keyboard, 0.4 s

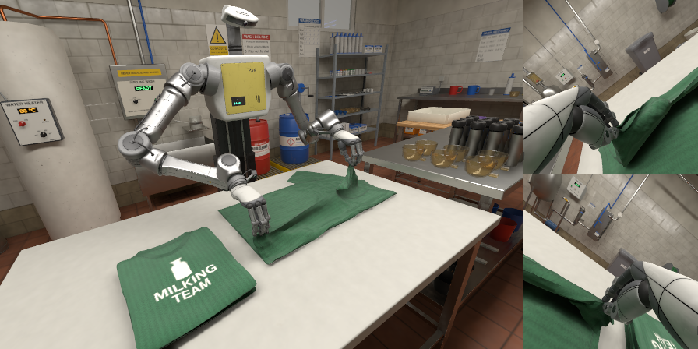R -27 413 588, 18 94 -30, 48 -35 -80, 0, tips 18 45 133, 25 59 135, 7 57 135, -11 53 131. L 361 349 938, 16 96 -25, -48 30 82, 0, tips 18 -47 133, 25 -61 135, 7 -59 136, -11 -55 131. Base. Camera 1308, -3 37 93, 100 7 0

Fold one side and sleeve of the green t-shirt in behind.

R> d9 s18 L> d10 s18 B -20 0 0.1
